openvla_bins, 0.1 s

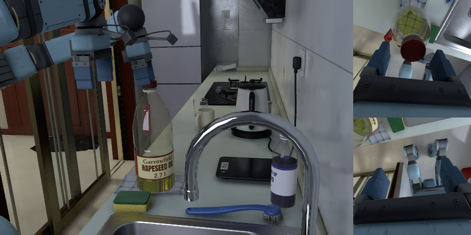R -189 -89 788, 4 96 27, -22 27 -94, 94. L -89 -112 977, 21 94 25, -6 27 -96, 75. Camera 495, -4 -96 -27

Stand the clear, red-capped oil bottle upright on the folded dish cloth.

128 128 128 128 128 128 255 114 120 127 128 128 128 202
